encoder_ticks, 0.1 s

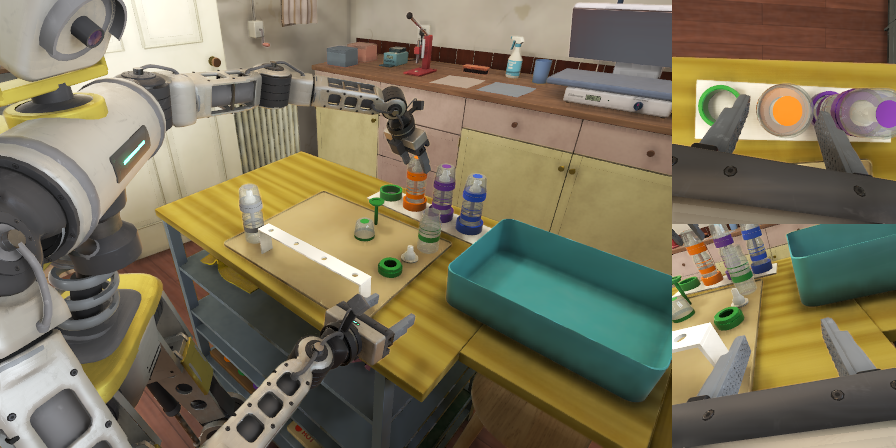R joints 18 21 -60 93 -40 -14 -111, 463 58 61, 72 67 -19, 68 -73 0, 72. L joints 82 51 -95 48 -103 54 35, 614 531 142, 41 25 -88, 52 -85 0, 66. Torso joints 459. Base. Camera 337 -503 603, 4 85 -53, 100 -6 -2
2258,2290,1360,3107,1590,1886,780,72,2980,2632,968,2596,881,2661,2446,66,459,0,0,2048

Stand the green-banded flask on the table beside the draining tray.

2258,2290,1360,3107,1590,1886,780,72,3027,2680,967,2693,854,2715,2489,66,459,0,0,2048
